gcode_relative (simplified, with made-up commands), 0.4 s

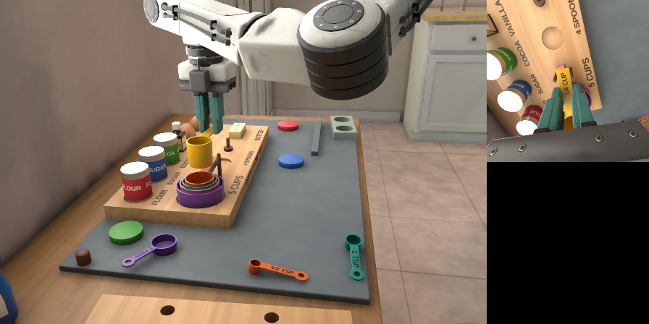R 735 53 157, 0 0 -100, -99 11 0, 17. Base. Camera 502 810 436, 20 -89 -41, -98 -20 -4

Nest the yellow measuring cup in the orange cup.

G91 G1 X6.4 Y11.0 Z-5.9 A-0.1 B0.2 C5.9 S14.1
